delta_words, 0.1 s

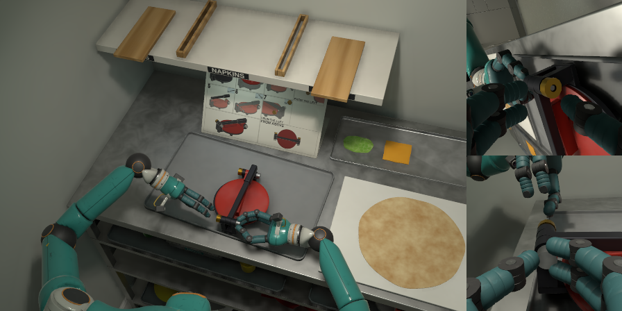R -73 1303 776, -95 10 30, 30 0 95, 6, tips 0 -13 144, 12 10 146, -12 11 146. L -177 1270 810, 76 57 -32, -38 78 49, 28, tips 0 23 146, 12 -22 147, -12 -22 147. Base. Camera 1374, -6 78 62, 100 7 0

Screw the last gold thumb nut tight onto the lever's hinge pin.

R left 1 away 1 tipaway 0 close 6t500521489i500496500m500487494 L down 3 away 1 tipnear 14 ccw 8 tipleft 3 close 1t500500500i500500500m500500500
